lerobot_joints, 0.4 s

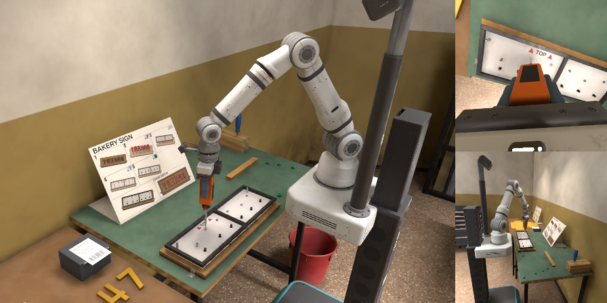R joints -54 29 108 0 44 30, 357 412 1020, 0 0 -100, 41 -91 0, 42. Torso joints 585. Base. Camera -340 1349 1762, 49 -74 -45, -82 -58 6
{"j1.pos": -54.3, "j2.pos": 28.8, "j3.pos": 107.8, "j4.pos": -0.2, "j5.pos": 43.6, "j6.pos": 30.1, "grip.pos": 38, "t1.pos": 584.7, "forward.pos": 0.0, "left.pos": 0.0, "turn_left.pos": 0.0}

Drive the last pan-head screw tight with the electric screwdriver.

{"j1.pos": -60.3, "j2.pos": 30.7, "j3.pos": 98.1, "j4.pos": -0.2, "j5.pos": 51.3, "j6.pos": 35.6, "grip.pos": 29, "t1.pos": 584.8, "forward.pos": -0.1, "left.pos": 0.1, "turn_left.pos": 0.0}
